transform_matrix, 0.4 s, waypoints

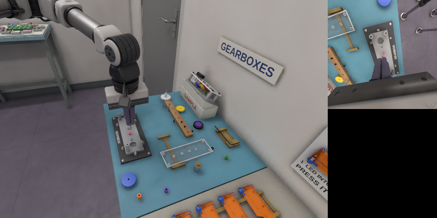R 543 -253 78, 0 -1 -100, -75 66 0, 2. Base. Camera 241 -512 444, 70 33 -63, 47 -88 5
matrix: -0.660 -0.752 -0.002 0.543 -0.752 0.660 -0.006 -0.253 0.006 -0.003 -1.000 0.078; gripper: 0.002
base: 0.000 0.000 0.000

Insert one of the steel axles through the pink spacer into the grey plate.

matrix: -0.666 -0.746 0.004 0.538 -0.746 0.666 0.000 -0.251 -0.003 -0.002 -1.000 0.075; gripper: 0.000
